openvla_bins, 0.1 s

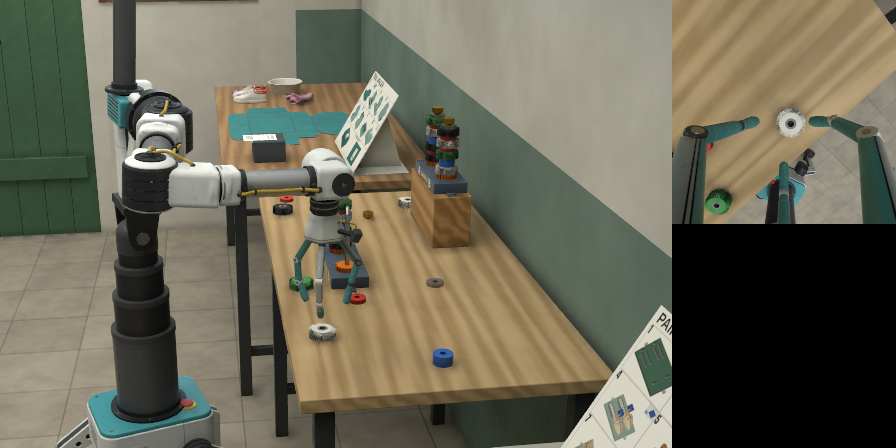R -25 165 2005, -1 94 35, -93 13 -36, 85, tips 0 -49 200, 43 25 199, -43 24 199. Base. Camera 917, 0 -94 -34

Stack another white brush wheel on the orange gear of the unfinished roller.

128 131 128 128 128 128 125 128 128 128 128 128 128 128 128 128 128 128 128
